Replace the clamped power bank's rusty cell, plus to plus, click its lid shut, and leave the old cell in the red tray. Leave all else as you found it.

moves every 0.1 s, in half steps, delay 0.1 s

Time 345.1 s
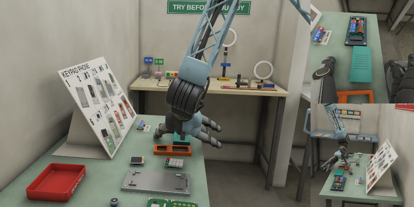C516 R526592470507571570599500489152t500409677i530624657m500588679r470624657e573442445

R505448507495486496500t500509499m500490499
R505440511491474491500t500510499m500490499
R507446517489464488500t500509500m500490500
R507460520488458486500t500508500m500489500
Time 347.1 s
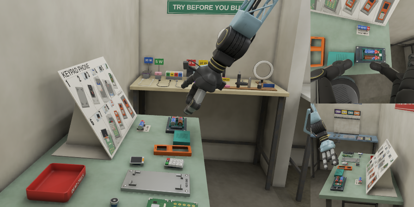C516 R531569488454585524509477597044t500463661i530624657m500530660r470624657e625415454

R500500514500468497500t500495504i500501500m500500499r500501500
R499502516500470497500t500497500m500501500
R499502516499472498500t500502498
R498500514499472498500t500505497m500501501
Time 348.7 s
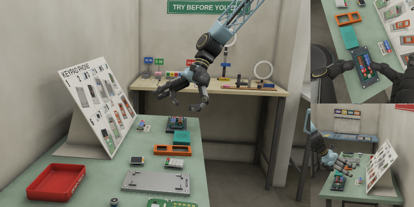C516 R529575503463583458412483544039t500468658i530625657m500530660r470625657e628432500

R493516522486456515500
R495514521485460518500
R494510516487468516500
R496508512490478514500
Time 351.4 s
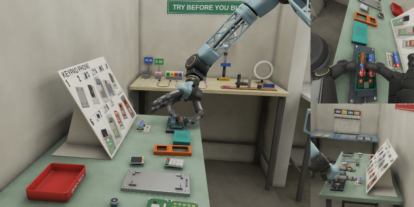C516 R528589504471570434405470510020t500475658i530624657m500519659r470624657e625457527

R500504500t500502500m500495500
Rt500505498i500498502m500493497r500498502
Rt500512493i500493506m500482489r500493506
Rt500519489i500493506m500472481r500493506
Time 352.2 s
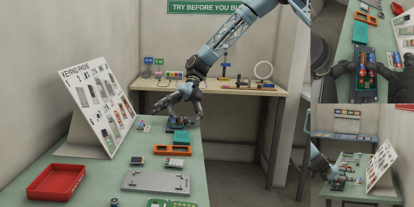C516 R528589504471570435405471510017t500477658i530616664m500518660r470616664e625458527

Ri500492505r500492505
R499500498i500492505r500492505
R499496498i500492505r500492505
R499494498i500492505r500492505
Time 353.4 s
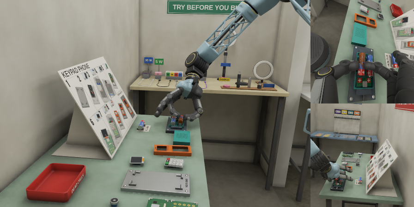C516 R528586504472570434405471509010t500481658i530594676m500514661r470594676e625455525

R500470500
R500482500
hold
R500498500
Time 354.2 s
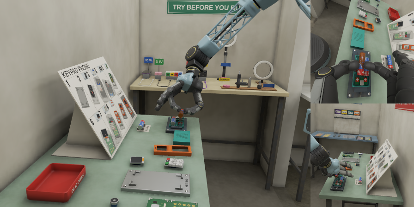C516 R528580504472570434405471509010t500481658i530594676m500514661r470594676e627451522

R487462450503510498500
R477460426508518494500
R464468401511530492500
R458480388513538491500
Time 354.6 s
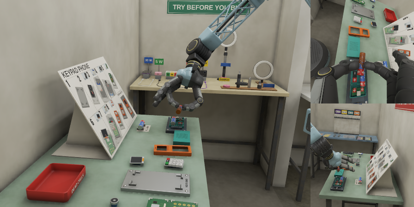C516 R524572492468573440405473517010t500481658i530594676m500514661r470594676e627443514

R454490383514544492500
R453490381514544495500
R455490380510546498500
R453490381510546500500
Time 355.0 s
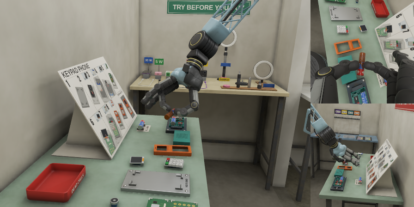C516 R514570468456580459413475543010t500481658i530594676m500514661r470594676e623430494

R454490383510546503500m500471479
R454490386508544504500
R452492390505542507500
R447496393503538508500
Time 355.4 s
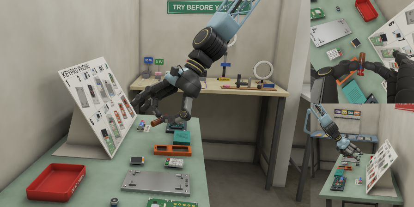C516 R505568445445581480432471567010t500481658i530594676m500514661r470594676e617424479

R441498399500536507500
R435500404499532508500e419532479
R426502405497530507500e410542483
R418506408495528506500
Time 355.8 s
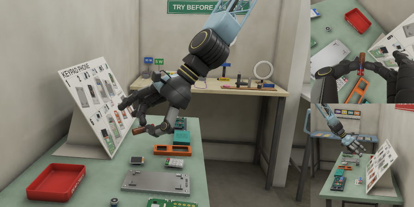C516 R492568424438578495453468582010t500481658i530594676m500514661r470594676e603428472

R412510410492526506500
R407512416492522506500
R400514424489520505500e406566474
R398516428488518504500e409570476
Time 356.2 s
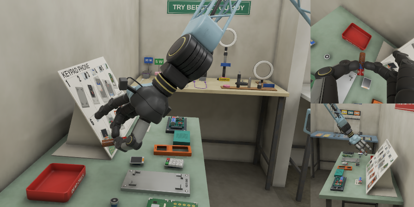C516 R474570406435576502469471591010t500481658i530594676m500514661r470594676e583439466

R396518432488516504500e413572471
R393518436488514504500e420574463
R402524462490512502500e433570474
R416530506494508502500e452560497
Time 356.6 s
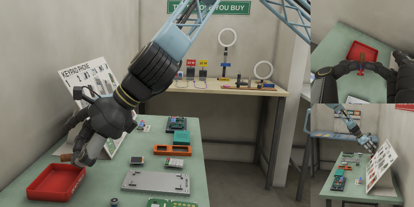C516 R453574392435576503481479596010t500481658i530594676m500514661r470594676e565453459

R438528537497504502500
R460522543
R479512529
R492504513
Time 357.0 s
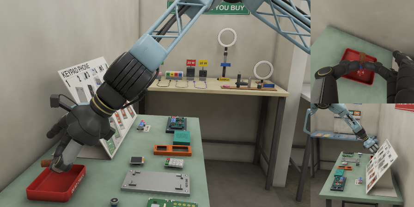C516 R441579398435576504484481597010t500481658i530594676m500514661r470594676e558463460

R498500504
hold
hold
hold
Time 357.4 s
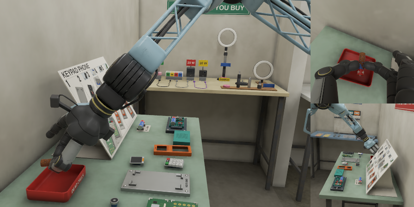C516 R441579399435576503484481597010t500481658i530594676m500514661r470594676e558463461

R502516499t500519486m500473482
R502532499500500503500t500517488m500477485
R502544499t500515490m500480488
R502544499t500513491m500481489
R502536499t500512492m500482489
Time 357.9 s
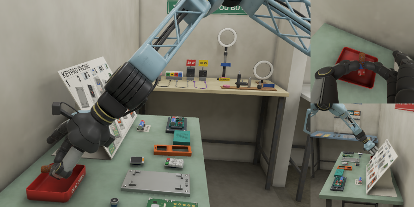C516 R441585398434575503484481597010t500481658i530594676m500515662r470594676e556466461

R502524499t500511493m500483489
R501512502t500510494
Rm500483489
R500500500t500509495
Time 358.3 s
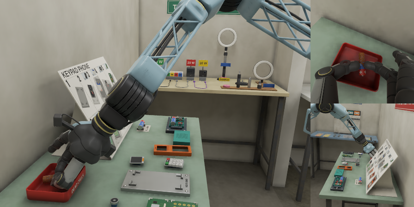C516 R441590398434575503484481597010t500482657i530594676m500515662r470594676e554469461

Rm500484490
Rt500507496m500488492
R500498500t500502499m500496498
Rt500499500m500501500
R500498500
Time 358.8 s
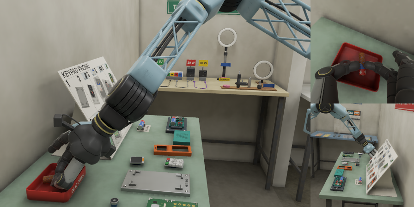C516 R441591398434575503484481597010t500482657i530594676m500515662r470594676e554469460

R500496500t500498500
R500482500t500496500i500510495m500504499r500510495
R500466500t500494501i500519489m500506499r500519489
R504450499t500496501i500520489m500505498r500520489e520472503
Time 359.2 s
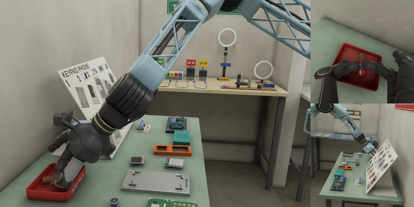C516 R441589398434575503484481597013t500480657i530596676m500516662r470596676e554468460

R511444495t500499501i500519487m500502499r500519487e524466503
R528444488i500512491r500512491e529458496
R543450477i500509493r500509493e531454493
R543460477
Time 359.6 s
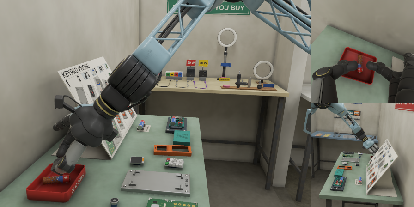C516 R444578397433575503484481597020t500477658i530619662m500521661r470619662e559461460

R531472485
R515488494i500501499r500501499
hold
hold
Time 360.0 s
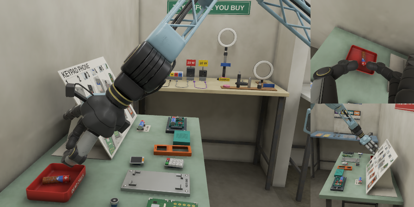C516 R451572394433574503484481597020t500478658i530624657m500521661r470624657e564455459

hold
Rt500499501
Rt500492508m500508507
R500500500t500473519m500529518
Rt500447520m500548519
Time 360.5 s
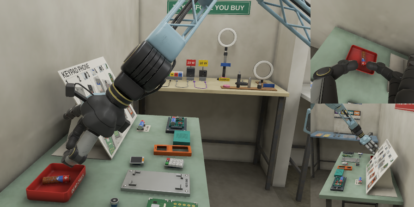C516 R451572394434575503484481597022t500476659i530625657m500522662r470625657e564455459

Rt500443512m500555511
Rt500453501
Rt500473496m500525497
Rt500487496
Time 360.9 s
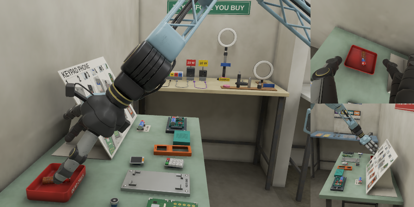C516 R451572394434575503484481597135t500420679i530625657m500579681r470625657e564455459

Rt500495498
R502500499t500500499m500500499
R510498498493498500500t500504500m500495500
R526494499484496499500t500507500m500491500
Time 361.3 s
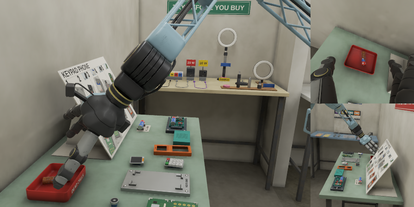C516 R451572394434575503484481597152t500409676i530625657m500589678r470625657e564455459

R553492509474494498500t500509500m500490500
R577492522472496498500t500510499m500490499e555472574
R598494541480502499500t500509499m500490499e563468573
R608498559491508501500t500508500m500489500e569462559
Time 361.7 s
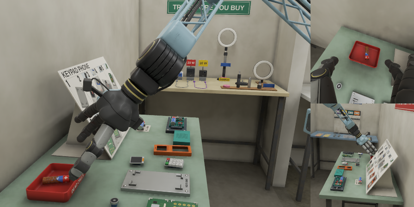C516 R461571395434575490481496598135t500419676i530625657m500577679r470625657e571450469

R609500568498510501500t500507500m500489500e572460550
R606500574500510500500t500507500m500489500e574462546
R597502586500512500500t500507500m500495500e576466545
R585502597500512500500t500508500m500495500e578468545
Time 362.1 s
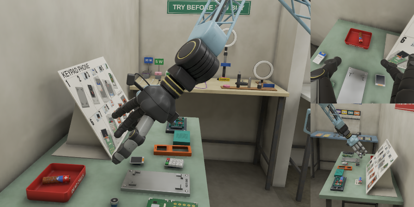C516 R483570409433574492488500599113t500427676i530625657m500564678r470625657e586443481

R570502610500512500500t500508500e578474548
R554502618502510499500t500504500m500499500e578480548
R536504624502510499500t500501500i500498502m500492500r500498502e572486547
R521502627499510498500t500498500i500499500m500499500r500499500e569492542
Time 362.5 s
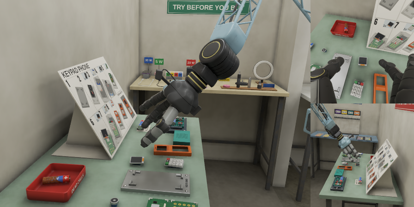C516 R498570431432573497496500600102t500435676i530625657m500560678r470625657e602438491

R513502630499510498500t500502500i500500499r500500499e563494541
R511502630500510500500t500502500i500501499m500501500r500501499e559498539
R509502628503508500500t500508500i500498502m500490500r500498502e555502537
R508504629502508499500t500502500i500501500m500501500r500501500
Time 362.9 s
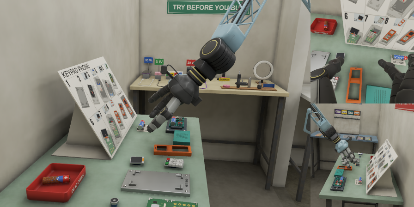C516 R501571457432573501502500600100t500435676i530624657m500558678r470624657e615437501

R505506629500510500500t500503500m500499500
R497510624500510500500m500506500
R480520610m500503500
R466528590500504500500
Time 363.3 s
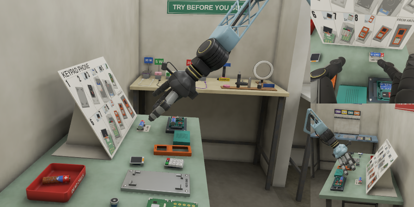C516 R502572484432574506508500600094t500438676i530625657m500556678r470625657e625438507

R462528561
R469520536
R485510513
R495504503
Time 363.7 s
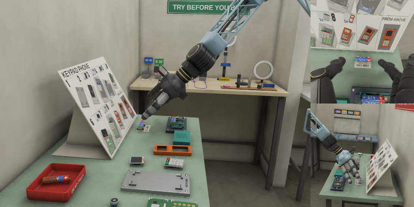C516 R495577499433574506510501600096t500439676i530625657m500558678r470625657e621444513

hold
hold
hold
hold
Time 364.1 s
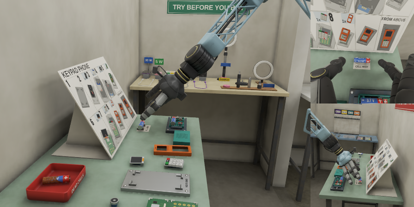C516 R494578499433574507510500599096t500439676i530625657m500558678r470625657e620445513

R490516500501500502500t500504500m500497500
R481532501t500507500m500493500e483542534
R478542503t500510500m500490500
R484538502t500510500m500489500
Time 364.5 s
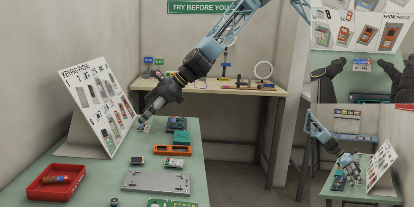C516 R492582499432573507510500599088t500443676i530625657m500554678r470625657e618449516

R490532500m500488500
R494528502t500507500m500488500
R497518502t500509500m500488500
Rt500511500m500494500
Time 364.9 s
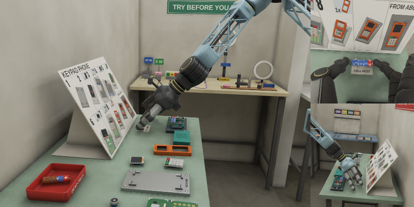C516 R490589500432573507510500599066t500452676i530625657m500541678r470625657e615456522

Rt500512500m500502500
Rt500501499i500499501m500495499
Rt500502499i500497503m500488498r500497503
Rt500503498i500492507m500481496r500492507
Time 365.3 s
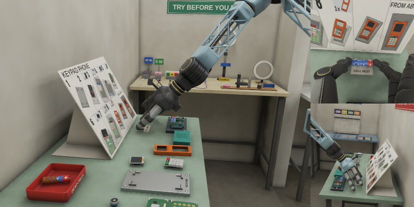C516 R489589500432573507510500599060t500457676i530625657m500541678r470625657e614457522

Rt500506499i500491508m500484497r500491508
Rt500509498i500491507r500491507
Ri500491507m500488498r500491507
Ri500492505r500492505
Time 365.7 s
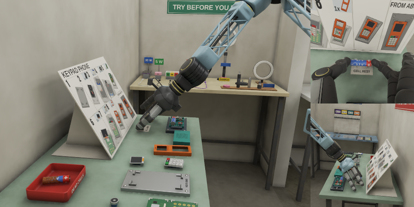C516 R489589500432573507510500599059t500455676i530615665m500537678r470615665e614457522

Rt500509499i500493505m500487497r500492505
hold
R500498500i500495503r500493504
R500488500500502500500i500498501r500493504
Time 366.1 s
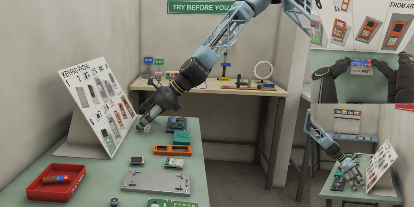C516 R489589500432573507510500599058t500455676i530608671m500537678r470607670e614457522

R503472500
R514452500i500498501r500495503
R531442503
R558452506499500498500
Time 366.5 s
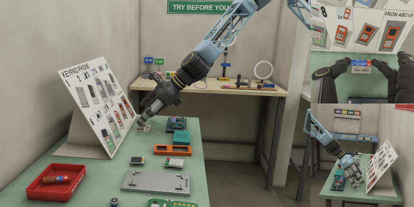C516 R491582500432573508511500599058t500455676i530605672m500537678r470600674e616452518

R585470509499500496500i500497501
R603488511498500494500e582464491
R607498510498500494500i500497501
R603506511i500496502
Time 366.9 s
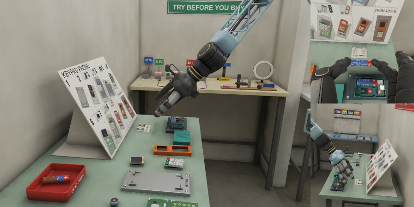C516 R509576502434575508511500599058t500455676i530601674m500537678r470599675e631441513

R593508510499498496500i500495502
R572508505
R547508504
R524506503
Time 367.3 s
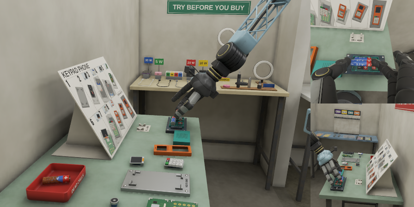C516 R527578503436576507511500599058t500455676i530596676m500537678r470599675e646439514

hold
hold
hold
hold
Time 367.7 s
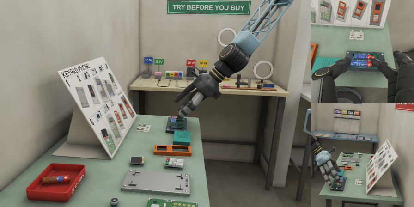C516 R529578504436576507511500599058t500455676i530595676m500537678r470599675e649439515

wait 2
R498510504
R497522507
R497524507
R500520503
